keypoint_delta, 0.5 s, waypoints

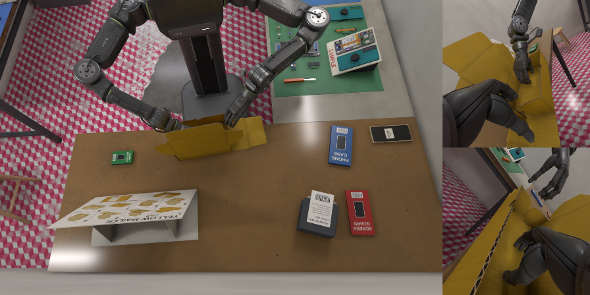R -231 1073 470, 1 98 -18, 100 -2 -5, 48, tips 11 12 104, 17 72 105, 3 72 105, -11 74 102, -23 76 91. L -54 993 537, -14 99 -8, 74 16 65, 64, tips 12 0 106, 18 -75 105, 3 -78 105, -10 -78 102, -24 -80 90. Base. Camera 1089, -10 92 38, 99 11 0

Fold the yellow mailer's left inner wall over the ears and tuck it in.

R499507500494501500504501500t502495500i500500500m500500500r500500500l500500500 L622563593386479436434445494t500485499i500515500m500516500r500515500l501516502 B500500500
